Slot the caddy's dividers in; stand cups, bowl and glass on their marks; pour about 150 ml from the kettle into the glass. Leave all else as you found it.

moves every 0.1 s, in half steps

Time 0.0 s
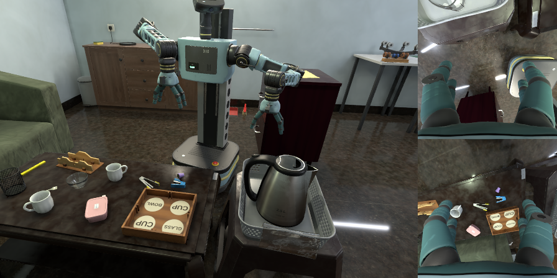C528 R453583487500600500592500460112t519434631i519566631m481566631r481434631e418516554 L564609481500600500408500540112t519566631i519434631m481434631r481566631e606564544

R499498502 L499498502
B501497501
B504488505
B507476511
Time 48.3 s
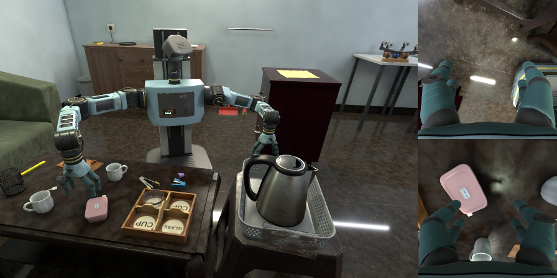C528 R373649417501600500401501513086t519449631i519551631m481551631r481449631e348593490 L575663508500600500402500479112t519566631i519434631m481434631r481566631e572618583

R361492494500526500500
R362492497500526500500
R363492495499526502500
R363492495499526502500
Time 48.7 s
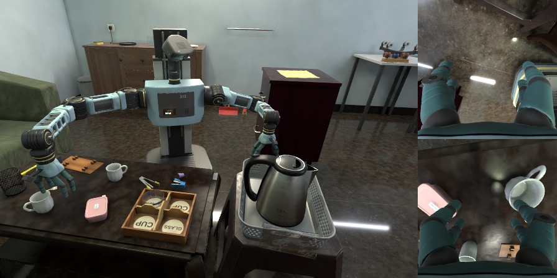C528 R349647416501600500404501528086t519449631i519551631m481551631r481449631e345594493 L575663508500600500402500479112t519566631i519434631m481434631r481566631e572618583

R377494496499524502500
R400496498499520502500
R432496500
R464496499501506503500
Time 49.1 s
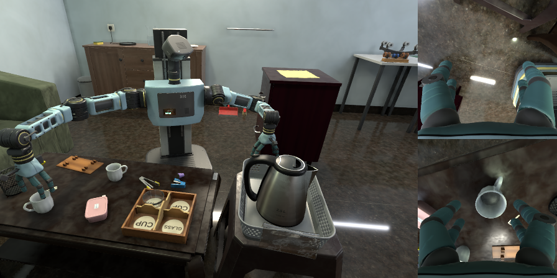C528 R333647416501600500407501538086t519449631i519551631m481551631r481449631e347594491 L575663508500600500402500479112t519566631i519434631m481434631r481566631e572618583

hold
R496498499499502502500
R500500500
hold
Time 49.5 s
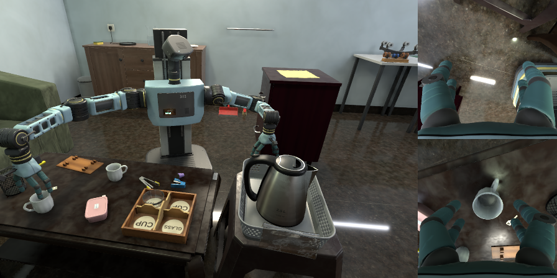C528 R332647415501600500408501539086t519449631i519551631m481551631r481449631e348594490 L575663508500600500402500479112t519566631i519434631m481434631r481566631e572618583

hold
R502518505t500506500i500495500m500493500r500505500
R503538510
R503552510501498503500t500506500i500495500r500505500
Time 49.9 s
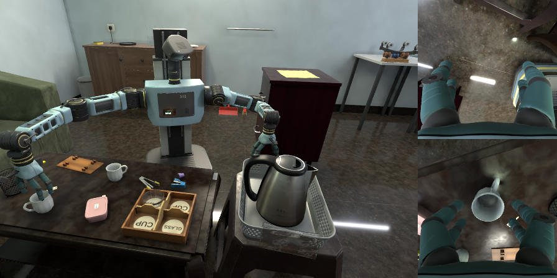C528 R333650416500600500408500538077t519454631i519547631m481546631r481453631e346595491 L575663508500600500402500479112t519566631i519434631m481434631r481566631e572618583

R502554507t500502500i500498500
R500544504500500500500t500506500i500491500m500491500r500509500
R499534502t500501500i500498500m500499500r500502500
R499518502
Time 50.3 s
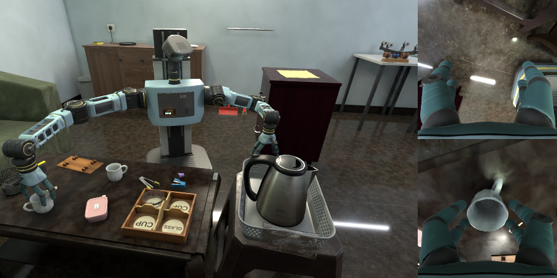C528 R333658417500600500408500538068t519458631i519542631m481542631r481458631e346598492 L575663508500600500402500479112t519566631i519434631m481434631r481566631e572618583

hold
hold
hold
Rt500507500i500494500m500493500r500506500
Rt500513500i500488500m500487500r500512500
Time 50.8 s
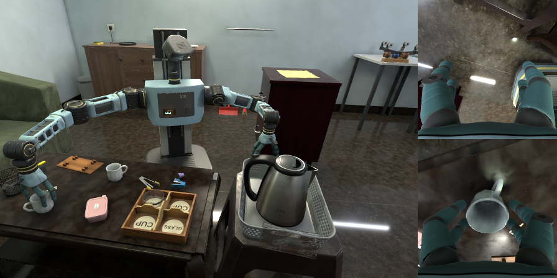C528 R333659417500600500408500538065t519460631i519541631m481541631r481459631e346598492 L575663508500600500402500479112t519566631i519434631m481434631r481566631e572618583

Rt500512500i500488500r500512500
Rt500505500i500489500m500494500r500511500
Rt500499500i500501500m500501500r500505500
Rt500504499i500495499m500495499r500504499
Rt500510499i500487498m500486499r500512498
